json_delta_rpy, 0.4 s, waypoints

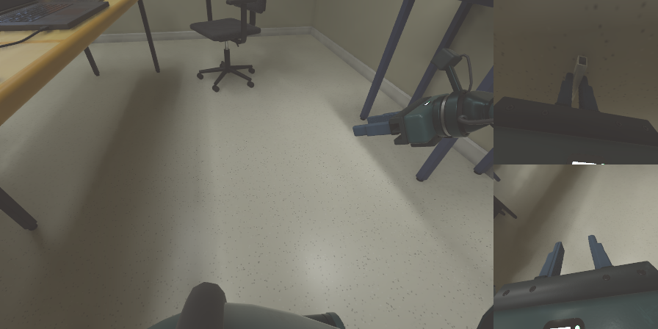R 470 -313 673, 71 41 -57, 50 -86 0, 43. L 66 487 47, 10 31 -94, -95 33 0, 12. Base. Head -9 43. Camera 111 -12 939, 72 -11 -68, -15 -99 0

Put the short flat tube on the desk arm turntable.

{"right": {"position": {"x": 0.0, "y": -0.3, "z": 0.2}}, "left": {"position": {"x": 0.2, "y": 0.5, "z": 0.5}, "rotation": {"roll": 0.1, "pitch": 0.0, "yaw": 0.0}, "grip": 0.00}, "base": {"forward": 0.0, "left": -44.5, "turn_left": 0.0}, "head": {"pan": 0.1, "tilt": 0.0}}
